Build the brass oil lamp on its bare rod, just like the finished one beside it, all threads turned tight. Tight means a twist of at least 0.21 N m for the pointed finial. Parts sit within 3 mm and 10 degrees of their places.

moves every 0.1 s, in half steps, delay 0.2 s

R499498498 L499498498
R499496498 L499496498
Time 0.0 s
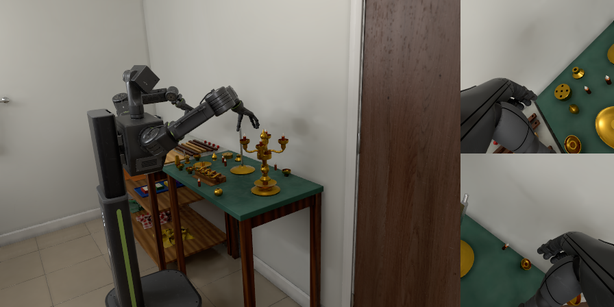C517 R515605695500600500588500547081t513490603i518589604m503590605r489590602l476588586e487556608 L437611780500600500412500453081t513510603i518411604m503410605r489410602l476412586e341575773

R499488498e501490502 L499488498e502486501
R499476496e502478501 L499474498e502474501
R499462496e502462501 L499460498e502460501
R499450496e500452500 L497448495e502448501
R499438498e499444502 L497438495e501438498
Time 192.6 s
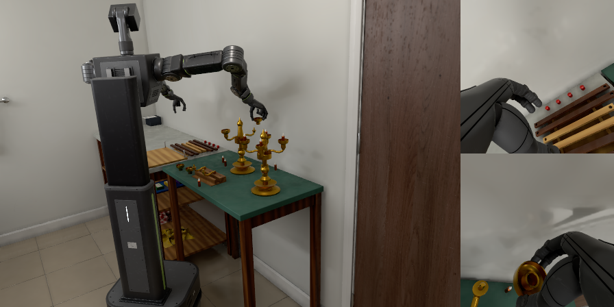C517 R532601736499599510600500509043t513510605i520564605m505565605r492535547l482535543e503520663 L413603839505600501427505432055t512494604i520427605m505427605r492467555l482467550e332532789

R487528517498490501500
R493516504
hold
hold
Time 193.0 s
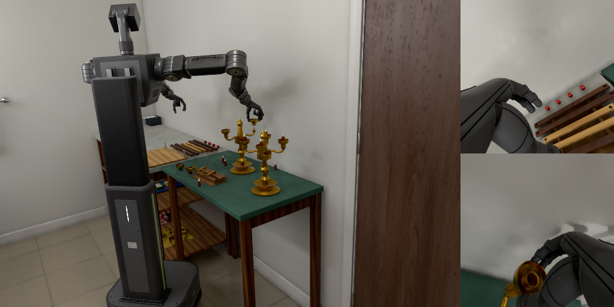C517 R528606745496600505598503522043t513510605i520564605m505565605r492535547l482535543e506525670 L413603839505600501427505432055t512494604i520427605m505427605r492467555l482467550e332532789

hold
R500504500
R501510498
R501514498498500499500
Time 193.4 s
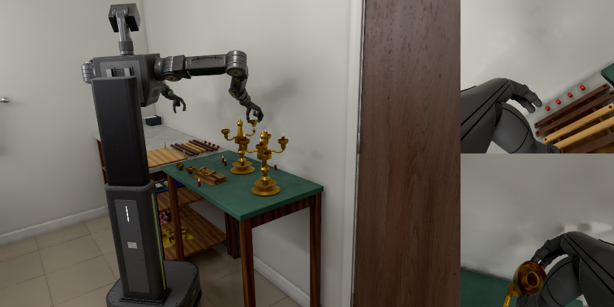C517 R527607745496600505598503522043t513510605i520564605m505565605r492535547l482535543e506525671 L413603839505600501427505432055t512494604i520427605m505427605r492467555l482467550e332532789

R499514498
R497516497
R497516497500500500500
R495516496
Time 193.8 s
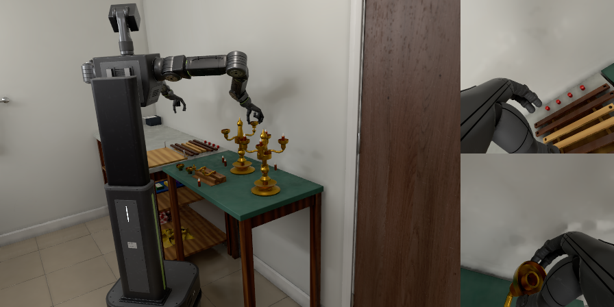C517 R528609745496600504598503522043t513510605i520564605m505565605r492535547l482535543e506526672 L413603839505600501427505432055t512494604i520427605m505427605r492467555l482467550e332532789

R495512496
hold
hold
hold
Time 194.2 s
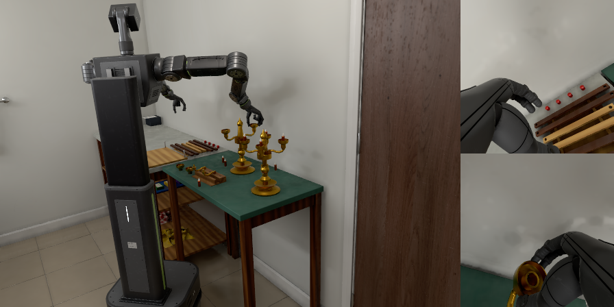C517 R528612745496600504598503522043t513510605i520565605m505565605r492535547l482535543e506527673 L413603839505600501427505432055t512494604i520427605m505427605r492467555l482467550e332532789

Rt501512499i499495500m500493498r500501500 L480504490499490498500t500497500i500503500m500503500
R499496498t500504500i500498500m500497500r500501500 L459512483499480498500t500491500i500508500m500508500
R497492497t500499500i500501500m500501500r500499500 L435520474497470497500t500498500i500501500m500501500
R497484497t500499500r500499500 L420526468497462497500t501493500i500503500m500503500r500499499
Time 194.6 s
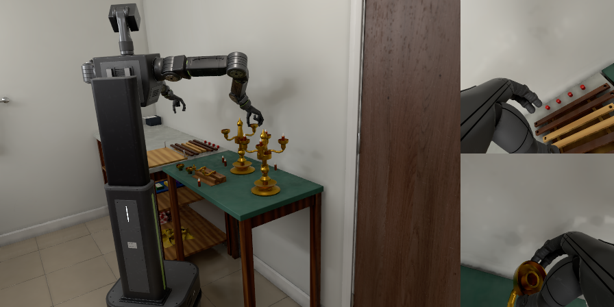C517 R528612745496600505598503522043t513510605i520565606m505565605r492536547l482535543e506527673 L412603838506600501428505430052t512493604i520429605m505429605r492467555l482467550e331532789

R497464497t500498500i500502500m500502500 L411528463495458496500t500497500i500504500m500504500r500499500
R497442495500498500500t500498500i500502500m500502500 L409530463495454495500t500496500
R493430494500488500500t500495500i500507500m500507500r500500501l500499501 L407528462496454493500t500496500i500505500m500505500r500500501
R486426492500476500500t500498500m500506500r500498502l500500502 L407530462498454493500i500502500m500502500e428524482
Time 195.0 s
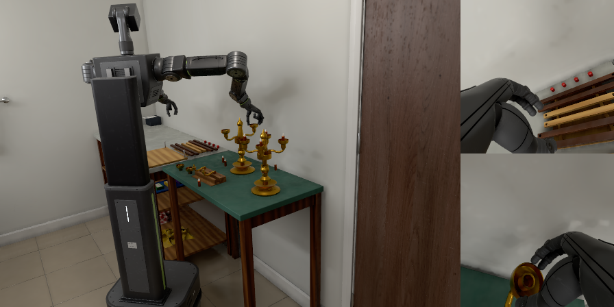C517 R528609745496600504598503522047t513507605i520567606m505567605r492535547l482535543e506526672 L399608833507600500445504417040t513486605i520434605m505434605r492466555l482467550e320533789

R478428490498466499500r500499505l500499503 L407530462498454493500t501491499i499504500m500504499r500500499l501500499e433524480
R474432489499460498500l501498503 L407532462497454495500t500500499i500501500m500501500r499500500l501500501e436526476
R472434488499456498500t500501500r500500503l501499504e478472452 L407530462495454495500t500495499i500504499m500504499r500500499l501500500
R472436488501454498500r500500502l500500503e474474449 L407532462497454495500t499503501i501500500m500500501r500500501l500500501
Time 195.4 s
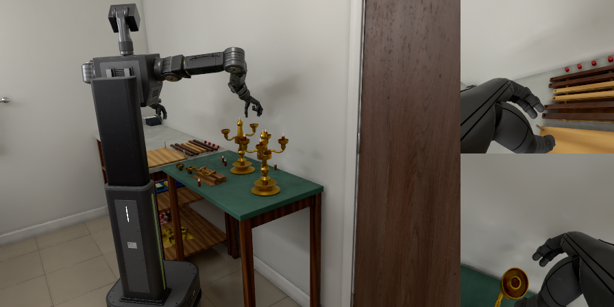C517 R526597744496600503594503535056t513505605i520573606m505573605r492534551l482534545e504521665 L384613827511599501469505405030t513480604i520438605m505438605r492466555l482467549e307537786

R472436488501454498500 L407532462498454493500i500499500m500499500
R470436488501454498500r500500502l500500501 L407532462500454494500
R470438488500454500500l500500501 L407532462500454494500t500501500
R470436488500454500500r500500502l501499501 L407532462500454494500
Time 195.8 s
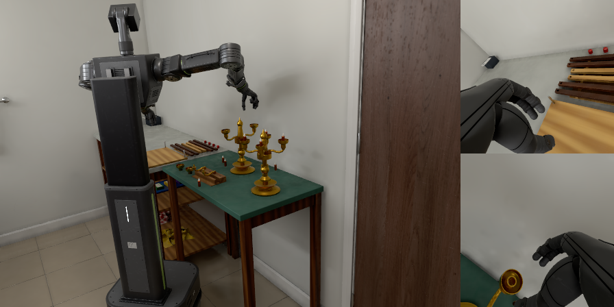C517 R521587742496600502582502558055t513505605i520573606m505573605r492534553l482534549e500516657 L369618821514599503495504400031t512482605i520439605m505439605r492466556l482467550e296542781

R470436490501454498500 L407532462500454494500e452516464
R470436490501454498500 L407532460500454494500
R472438488501454498500e473478470 L409532461500454494500
R472438488501454498500 L409532463502454494500
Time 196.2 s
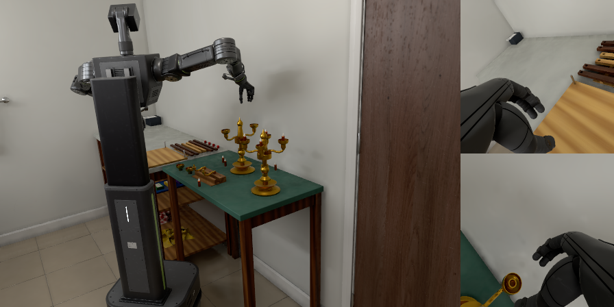C517 R517576740497600501564501577055t513505605i520573606m505573605r492534555l482533550e495510650 L354623815517598507522503402032t512483605i520438605m505438605r492466556l482467550e286547774

R472438488501454498500 L409532463502454494500
R470436488501454498500 L407532460502454494500
R470438488501454498500 L407532460504454495500e464506463
R471438486500454500500 L407532460504454495500
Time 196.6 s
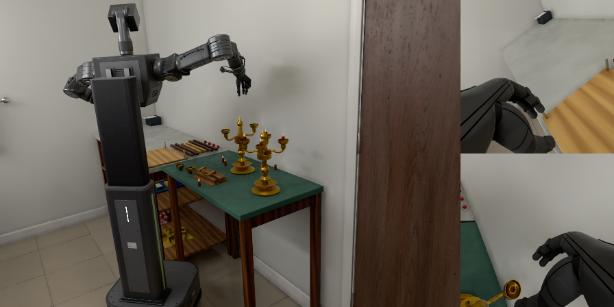C517 R512566738498600500542501591055t513505605i520573606m505573605r492534555l483533550e490507645 L339629809518598512547502412032t512483605i520438605m505438605r492466556l482467550e279549767

R472438488500454500500 L409530461504454495500
R472438488501454498500 L415530462504456495500
R472438488501454498500 L426526467503460497500
R473440486501456498500 L439520473503468497500
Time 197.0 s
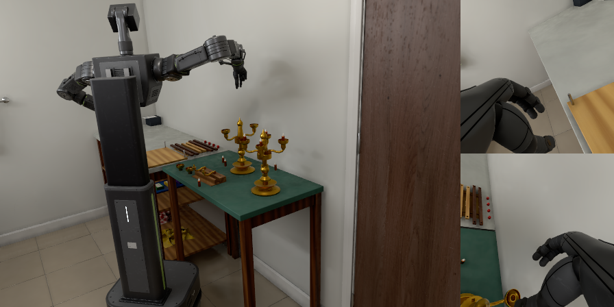C517 R508556737499600500517501599055t513505605i520573606m505573605r492534555l483533550e488508642 L324634803518597519568502427032t512483605i520438605m505438605r492466556l482467550e273550761

R476448489500462500500 L461512483502480499500
R480458490500468500500
R487474494 L493502496
R495486496502490501500
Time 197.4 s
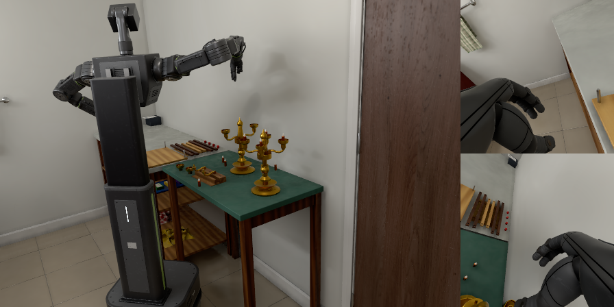C517 R503547735500600500493500600055t513505605i520573606m505573605r492534555l483533550e488511641 L315637799516596523580501440032t512483605i520438605m505438605r492466556l482467550e270551756

hold
hold
hold
hold
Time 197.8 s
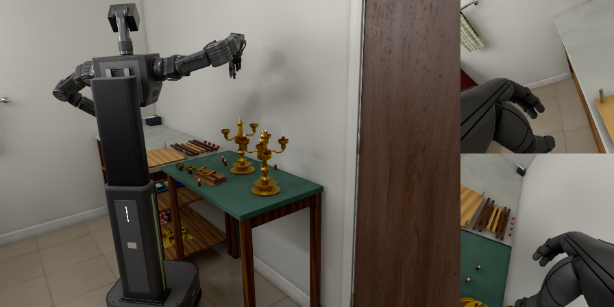C517 R503544735500600501486499599055t513505605i520573606m505573605r492534555l483533550e489512641 L314637799516596524580502440032t512483605i520438605m505438605r492466556l482467550e270551756

hold
R501502498 L500500500
R501502496498500499500
L500500500
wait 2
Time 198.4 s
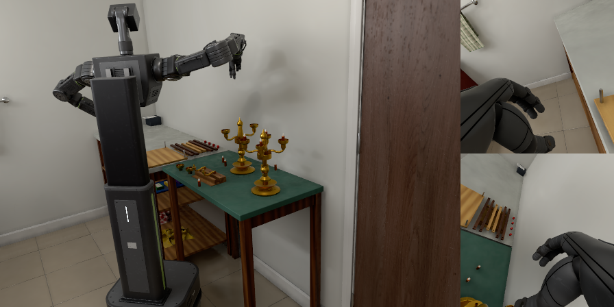C517 R503544735500600500486500599055t513505605i520573606m505573605r492534555l483533550e489512641 L314638799516596524580502440032t512483605i520438605m505438605r492466556l482467550e270551756

B500500499
B496496492
B488490480
B479484465
B470478452
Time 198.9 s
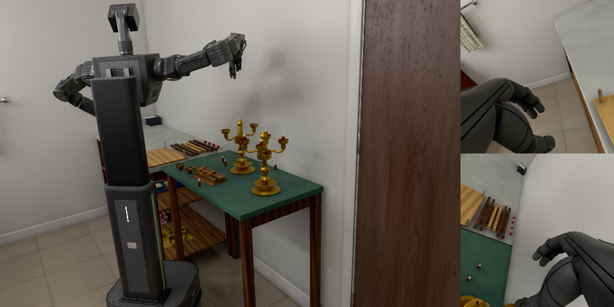C517 R503545734500600500486500599055t513505605i520573606m505573605r492534555l483533550e489512640 L315638800516596523580502440032t512483605i520438605m505438605r492466556l482467550e271551757

L505492489 B464473441
B459470433
B456468428
B455468426
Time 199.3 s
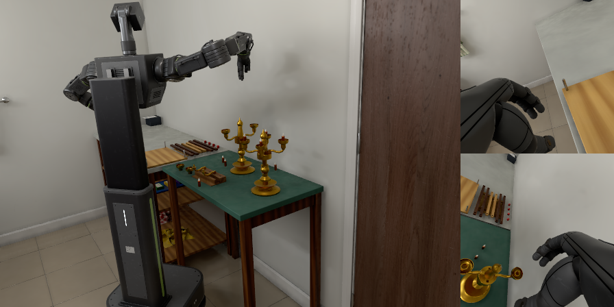C517 R515544702500600500500500600055t513505605i520573606m505573605r492534555l483533550e487512611 L337638793519596521571501429032t512483605i520438605m505438605r492466556l482467550e287551756

R495498503 B456469428
B459471433
B464473441
B471478451
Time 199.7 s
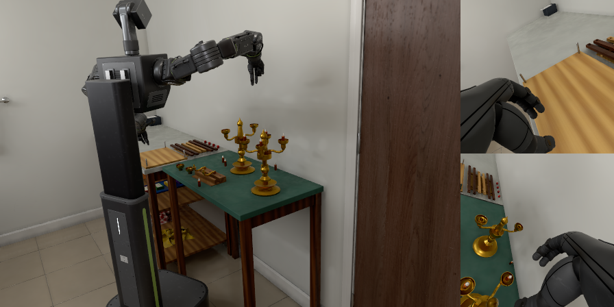C517 R524545649500600500522500598055t513505605i520573606m505573605r492534555l483533550e478512567 L371637777523596517554502416032t512483605i520438605m505438605r492466556l482467550e313551752

B479484464
B487490478
B495495490
B500493490
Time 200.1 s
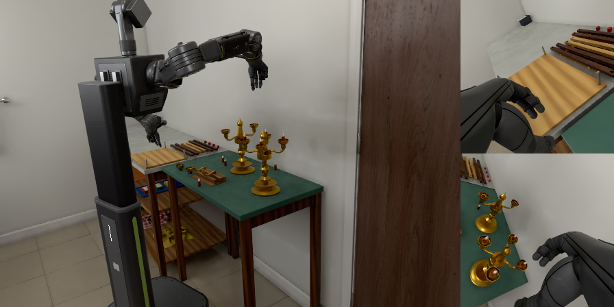C517 R523545611500600500536500593055t513505605i520573606m505573605r492534555l483533550e465512538 L391637761525596513541502409032t512483605i520438605m505438605r492466556l482467550e331551746

B501484478
B500473462
B499464449
B498457439
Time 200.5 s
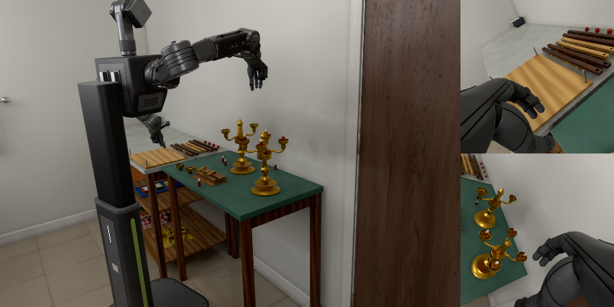C517 R523544605500600499541501591055t513505605i520573606m505573605r492534555l483533550e463512531 L398638759526596511536501407032t512483605i520438605m505438605r492466556l482467550e338551745

B497451431
B497449427
B497448426
B497450429
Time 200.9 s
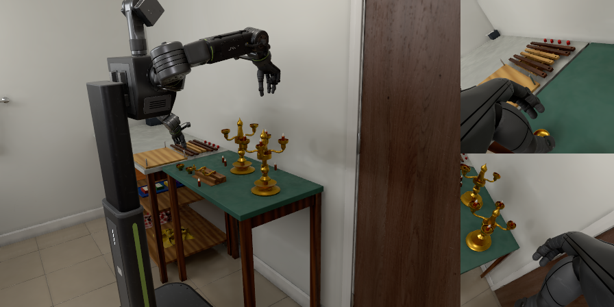C517 R531545566500600500556500583055t513505605i520573606m505573605r492534555l483533550e457512507 L434637741527596507519502402032t512483605i520438605m505438605r492466556l482467550e372551739

B498454434
B498460443
B499468453
B499477466
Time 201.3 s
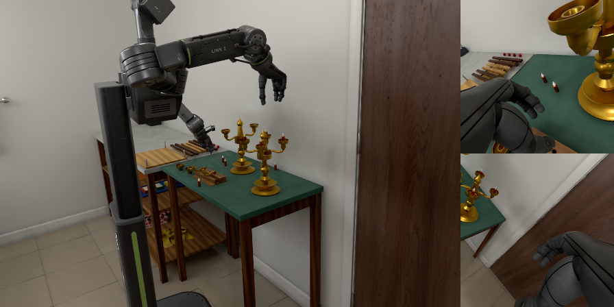C517 R529545527500600500571500571055t513505605i520573606m505573605r492534555l483533550e444512479 L467637716528596502501502400032t512483605i520438605m505438605r492466556l482467550e410551724

B500487481
hold
hold
hold
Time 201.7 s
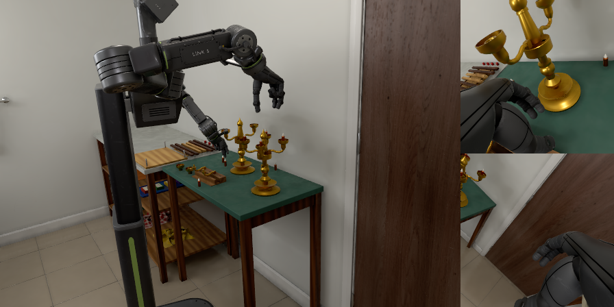C517 R523545499500600500579500561055t513505605i520573606m505573605r492534555l483533550e435512466 L487637695528596498488502401032t512483605i520438605m505438605r492466556l482467550e427551714

hold
hold
hold
hold
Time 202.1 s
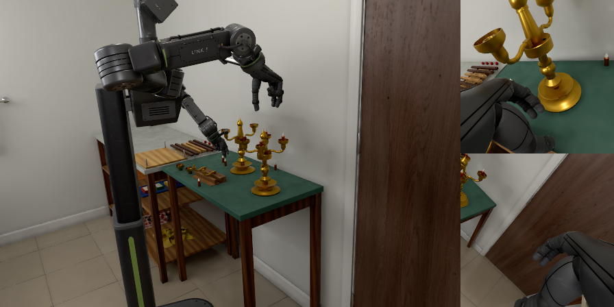C517 R523544501500600500579500561055t513505605i520573606m505573605r492534555l483533550e435512466 L487638697528596498488501401032t512483605i520438605m505438605r492466556l482467550e427551714

hold
hold
hold
hold
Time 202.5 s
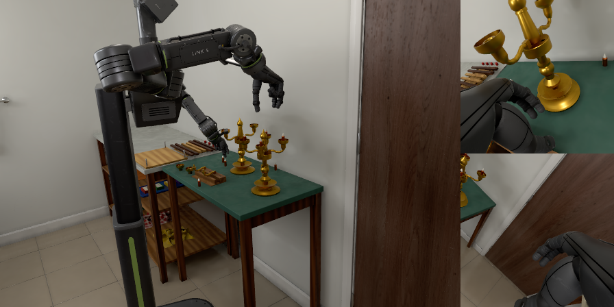C517 R523545500500600500579500561055t513505605i520573606m505573605r492534555l483533550e435512466 L487637696528596498488502401032t512483605i520438605m505438605r492466556l482467550e427551714

hold
L486514506501492498500
L472530517499482498500
L456544532499472496500
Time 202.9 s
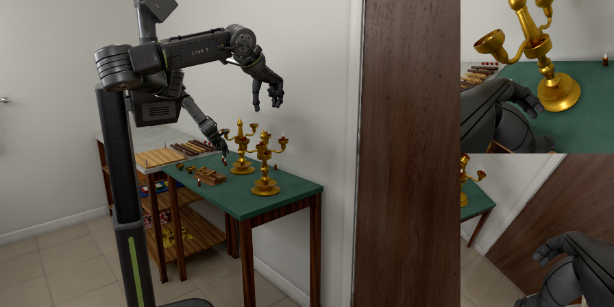C517 R523545500500600500579500561055t513505605i520573606m505573605r492534555l483533550e435512466 L487638696528596498488502401032t512483605i520438605m505438605r492466556l482467550e427551714

L445550543500466494500
L438546554500460494500
L434540559500458494500
L432532560500456494500e461512498
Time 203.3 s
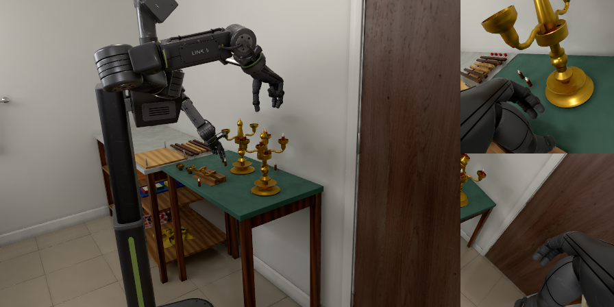C517 R523545500500600500579500561055t513505605i520573606m505573605r492534555l483533550e435512466 L481644700530595501501501400032t512483605i520438605m505438605r492466556l482467550e426554713

L431526562502458494500e441520494
L427520561502458494500e424524490
L424514560504458495500e415526485
L420510559504458495500e414524481
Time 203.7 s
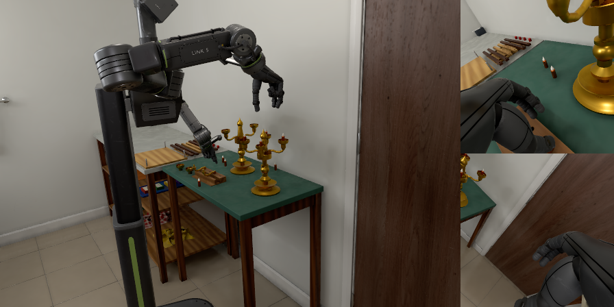C517 R523545500500600500579500561055t513505605i520573606m505573605r492534555l483533550e435512466 L471650710533594509525500403032t512483605i520438605m505438605r492466556l482467550e420556712

L419508553504458495500e417524477
L426506542504464495500e427518478
L438504531503472497500e441514480
L460502518501482496500e462510486
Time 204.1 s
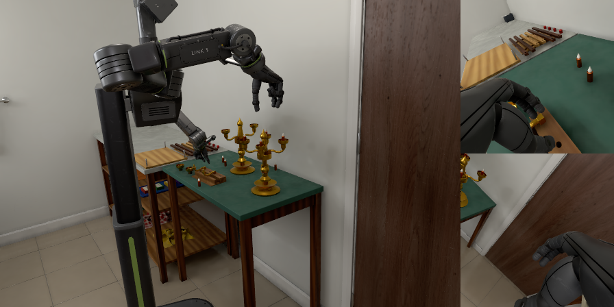C517 R523544500500600500579500561055t513505605i520573606m505573605r492534555l483533550e435512466 L458652720532593517547500412032t512483605i520438605m505438605r492466556l482467550e406560710

hold
hold
hold
hold
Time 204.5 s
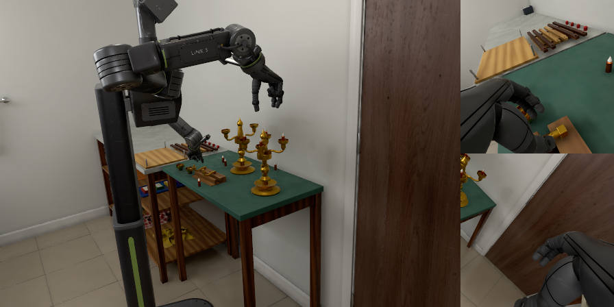C517 R523544500500600500579500561055t513505605i520573606m505573605r492534555l483533550e435512466 L450653724531592522558500419032t512483605i520438605m505438605r492466556l482467550e398562707

L505516504t500497500i500502500m500502500
L511534507502500501500t500494500i500505500m500505500
L516546511
L518548511t500495500i500505500m500505500e506552469
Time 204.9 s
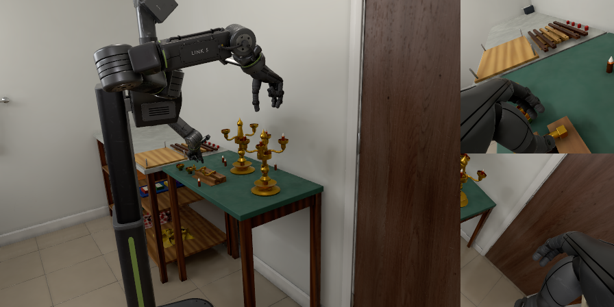C517 R523545500500600500579500561055t513505605i520573606m505573605r492534555l483533550e435512466 L451654725532592523558500419030t513481605i520439605m505439605r492466556l482467550e398562707

L514542510t500496500i500505500m500505500e502546469
L509532506t500496500i500505500e499538473
L503518505t500496500i500505500m500505500
L501508502500500500500t500495500i500505500m500505500
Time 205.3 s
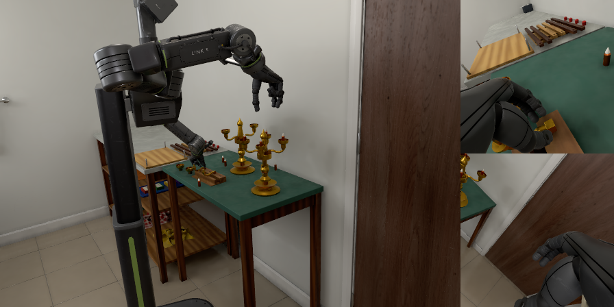C517 R523545500500600500579500561055t513505605i520573606m505573605r492534555l483533550e435512466 L453662726531592523558501419017t513475605i520446605m505445605r492466556l482467550e400570702

Lt500495500i500505500m500505500
Lt500497500m500505500
Li500502500m500501500
Lt501492497i499504498m500502498r500500499l500500499
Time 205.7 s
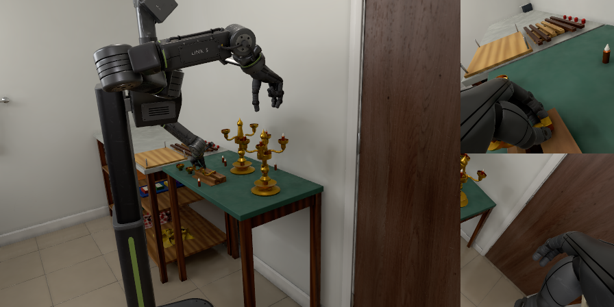C517 R523544500500600500579500561055t513505605i520573606m505573605r492534555l483533550e435512466 L454663727531592523558501419009t513472605i520450606m505450605r492466556l482467550e400573700

Lt501485495i499507497m500505497r500500497l500500498
Lt502482493i498509496m500507496
Ll501500498
Lm499507497r500500498l501500498
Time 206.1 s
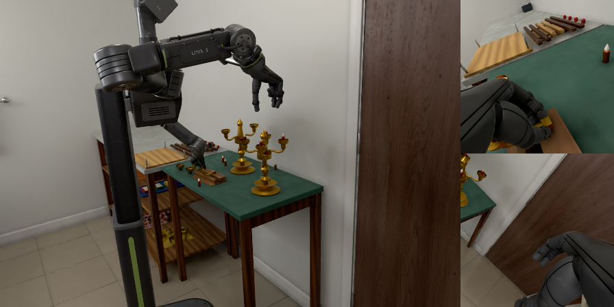C517 R523545500500600500579500561055t513505605i520573606m505573605r492534555l483533550e435512466 L454663727531592523558501419007t513471605i520451605m505451605r492466554l482467549e400573700

L500498500r500500498
L500494500r500500498l500500498
L498482499e486496498
L498460499r500500498l500500498e477486502
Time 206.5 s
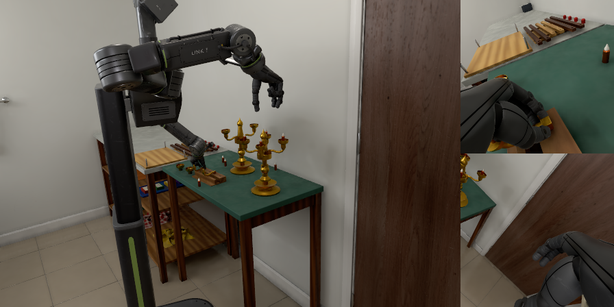C517 R523545500500600500579500561055t513505605i520573606m505573605r492534555l483533550e435512466 L454663727531592523558501419007t513470604i520451605m505451605r492466552l483467547e400573700

L504442501500504500500e469478506
L514430502500510500500e477466516
L529424506499520502500r500499498l500499498
L545424510499532502500
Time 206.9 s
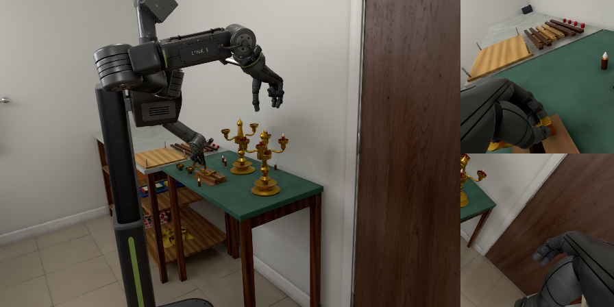C517 R523545500500600500579500561055t513505605i520573606m505573605r492534555l483533550e435512466 L454657727531592523558500418007t512470604i520451605m505451605r492466550l482467545e397571701

L557426518497542503500
L560430523497546503500
L557434526497548503500r499499499l500499500
L551438526497548503500
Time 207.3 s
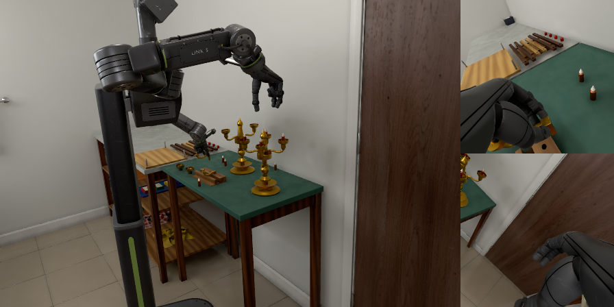C517 R523545500500600500579500561055t513505605i520573606m505573605r492534555l483533550e435512466 L462644728534593516542500409007t512470604i520451605m505451605r492465548l482466543e396563705

L548442530499548504500
L545446531499548504500
L543450532497548503500
L541454534497548503500
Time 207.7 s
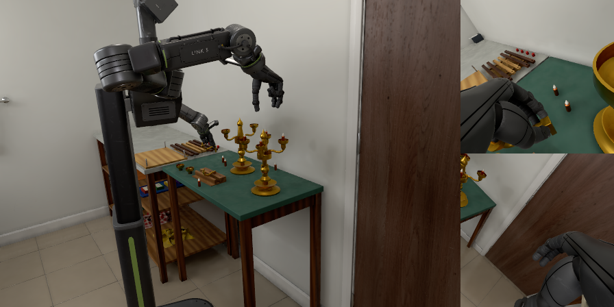C517 R523544500500600500579500561055t513505605i520573606m505573605r492534555l483533550e435512466 L471635733534594505516500401007t512470604i520451605m505451605r491465547l482465543e397553711

L538456535499548504500
L539460533499548504500
L539460531499548504500
L538464529499548504500
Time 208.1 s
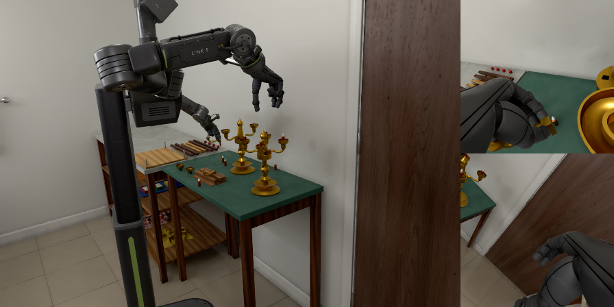C517 R523544500500600500579500561055t513505605i520573606m505573605r492534555l483533550e435512466 L478627738532595495488499401007t512470604i520451605m505451605r491465547l482465543e399543714

L539466525499548502500
L539468523499550502500
L541468517500550500500
L544468514502548501500
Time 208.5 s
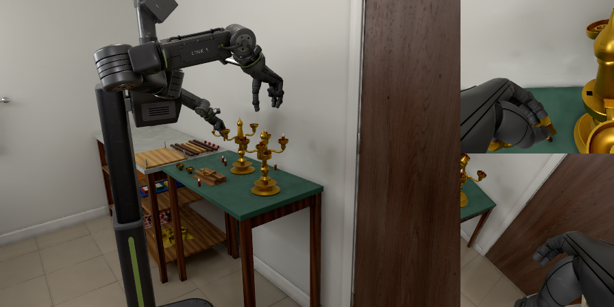C517 R523544500500600500579500561055t513505605i520573606m505573605r492534555l483533550e435512466 L484622743527595486461497408007t512470604i520451605m505451605r491465547l482465543e400540715

L548470507502548499500
L552472500501548498500
L555472490499548498500
L559472483499548498500
